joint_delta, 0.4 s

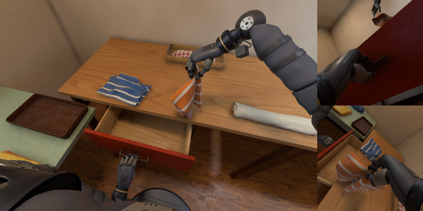R joints 79 22 -64 75 99 -79 -40, 575 -15 1048, -1 1 -100, -1 100 1, 0, tips 18 44 122, 22 60 125, 4 59 125, -12 55 122, -27 56 109. L joints 8 34 -100 79 -91 -104 134, 306 186 697, 91 2 -41, -41 1 -91, 3, tips 16 -34 123, 20 -54 125, 6 -49 124, -12 -56 121, -27 -61 109. Torso joints 703. Base. Head 15 52. Camera 125 20 1407, 59 16 -79, 26 -97 0

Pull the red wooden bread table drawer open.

R500502500505500501503500t500519491i499485494m500493497r500500500l500501500 L482499494502485480500497t505461478i499523488m499508496r501505498l501504499 B500500500
